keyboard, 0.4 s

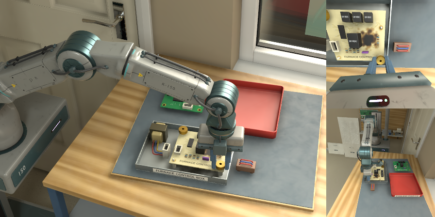R 95 1065 962, 0 100 -1, 99 0 -16, 23. Base. Camera 1122, -3 67 74, 100 5 0

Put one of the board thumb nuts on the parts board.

> q45 x7
